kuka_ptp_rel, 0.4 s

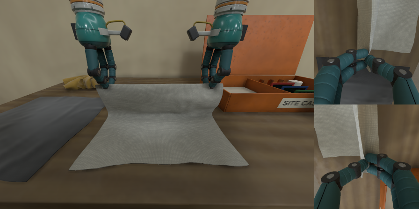R joints 96 58 -71 101 93 -88 64, 489 -152 127, -1 1 -100, 100 0 -1, 0, tips 0 -6 142, 12 6 144, -12 7 144. L joints 92 56 -64 103 -91 93 -112, 481 141 128, -1 0 -100, -100 -2 1, 0, tips 0 5 142, 12 -6 144, -12 -6 144. Torso joints 446. Base. Head 0 28. Camera 196 0 214, 88 0 -47, 0 -100 0

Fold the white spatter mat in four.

R: PTP_REL {A1 -2.00, A2 1.87, A3 -0.06, A4 6.82, A5 -1.02, A6 1.21, A7 4.53}
L: PTP_REL {A1 -2.21, A2 1.63, A3 -0.20, A4 7.14, A5 -1.02, A6 -1.21, A7 4.96}
